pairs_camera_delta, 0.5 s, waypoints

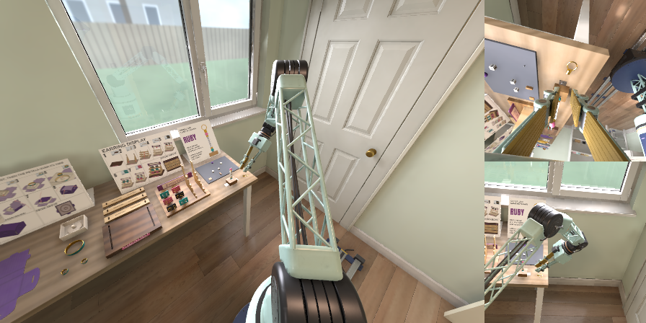R 14 41 1111, -52 84 13, 68 50 -53, 26. Base. Camera 790, 0 -80 -60

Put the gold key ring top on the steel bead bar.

position x=+1 y=+45 z=+36 rotation rx=-6.1 ry=+11.1 rz=+8.8 | base forward=+0 left=+0 turn_left=+0.0
